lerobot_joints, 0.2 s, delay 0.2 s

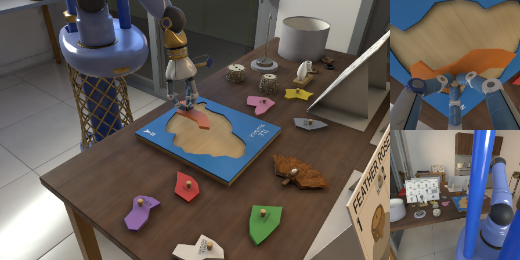R joints 8 45 32 94 -38 37 85, 601 139 89, 22 6 -97, 72 -69 12, 7, tips 0 -11 146, 10 5 146, -11 6 146. Torso joints 525. Base. Camera 1369 -220 602, -73 36 -58, 45 89 0
{"j1.pos": 8.5, "j2.pos": 45.2, "j3.pos": 32.5, "j4.pos": 94.4, "j5.pos": -38.2, "j6.pos": 37.2, "j7.pos": 85.3, "grip.pos": 5, "thumb_x.pos": 0.0, "thumb_y.pos": -11.1, "thumb_z.pos": 146.0, "index_x.pos": 9.9, "index_y.pos": 5.5, "index_z.pos": 145.7, "middle_x.pos": -10.6, "middle_y.pos": 6.2, "middle_z.pos": 145.9, "t1.pos": 525.0, "forward.pos": 0.0, "left.pos": 0.0, "turn_left.pos": 0.0}

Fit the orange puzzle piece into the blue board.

{"j1.pos": 1.0, "j2.pos": 48.4, "j3.pos": 33.8, "j4.pos": 92.0, "j5.pos": -38.7, "j6.pos": 39.6, "j7.pos": 82.2, "grip.pos": 0, "thumb_x.pos": 0.0, "thumb_y.pos": -1.0, "thumb_z.pos": 140.7, "index_x.pos": -3.0, "index_y.pos": -0.6, "index_z.pos": 137.7, "middle_x.pos": 3.2, "middle_y.pos": -2.2, "middle_z.pos": 137.8, "t1.pos": 524.9, "forward.pos": 0.0, "left.pos": 0.0, "turn_left.pos": 0.0}
